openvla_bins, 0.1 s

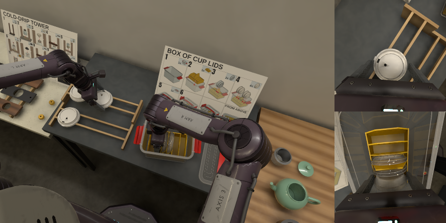R -36 115 930, -7 48 88, -12 87 -48, 89. L -299 -59 1024, 26 41 87, 18 87 -46, 105. Base. Camera 944, 6 -48 -88

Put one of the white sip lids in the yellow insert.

128 130 130 127 129 127 242 129 128 129 128 128 128 235 128 128 128
